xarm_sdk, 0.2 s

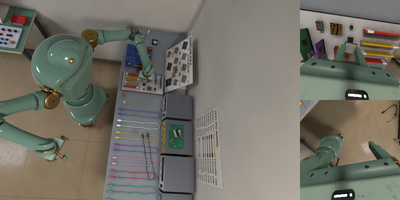R 300 -458 276, 0 0 -100, 0 -100 0, 110. L 540 250 64, 0 -1 -100, -97 -23 0, 31. Base. Camera 647 -355 1371, 0 34 -94, 91 40 14
right.set_servo_cartesian([300.2, -458.0, 275.8, -180.0, 0.1, 0.0])
right.set_gripper_position(850)
left.set_servo_cartesian([539.6, 250.1, 64.0, 179.9, -0.4, -76.4])
left.set_gripper_position(241)
base.move(0.0, 0.0, 0.0)

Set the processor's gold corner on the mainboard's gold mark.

right.set_servo_cartesian([299.9, -457.7, 276.1, -180.0, 0.1, 0.0])
left.set_servo_cartesian([519.9, 290.4, 78.2, 179.9, -0.3, -91.4])
left.set_gripper_position(195)
